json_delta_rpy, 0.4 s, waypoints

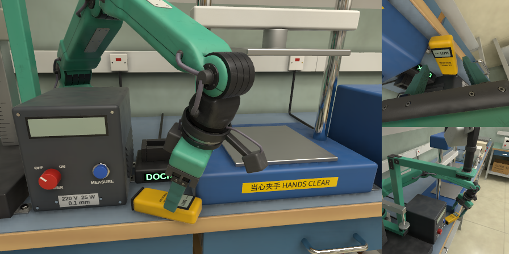R 277 -448 65, -22 36 -91, -43 -87 -24, 68. Camera 240 -832 299, 14 94 -31, 99 -14 1

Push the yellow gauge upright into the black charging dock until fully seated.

{"arm": {"position": {"x": -11.4, "y": 18.5, "z": -47.0}, "rotation": {"roll": -0.1, "pitch": 0.1, "yaw": 0.0}}}
